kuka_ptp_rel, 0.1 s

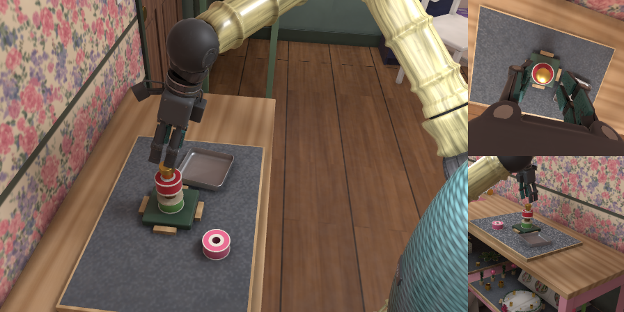R joints 137 29 64 106 -63 -71 -124, 697 -6 201, 26 8 -96, 19 -98 -3, 54. Torso joints 420. Camera 380 549 730, 23 -72 -66, -95 -32 2

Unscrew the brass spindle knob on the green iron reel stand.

PTP_REL {A1 -0.44, A2 -1.08, A3 -0.34, A4 -1.65, A5 2.15, A6 -1.73, A7 0.94}
